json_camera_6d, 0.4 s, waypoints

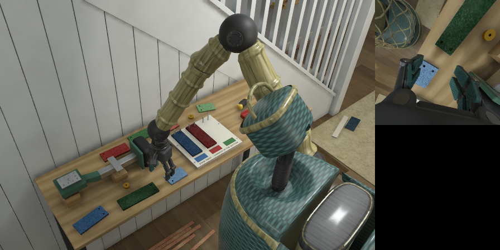R -106 188 1589, 1 73 68, -81 -39 43, 72. Camera 1289, 1 -74 -68
{"arm": {"position": [-0.106, 0.188, 1.589], "rotation": [-0.582, 0.556, -0.593, -0.813, -0.394, 0.429], "gripper": 0.072}}

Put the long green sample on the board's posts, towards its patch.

{"arm": {"position": [-0.161, 0.229, 1.560], "rotation": [-0.812, 0.396, -0.429, -0.584, -0.549, 0.598], "gripper": 0.072}}
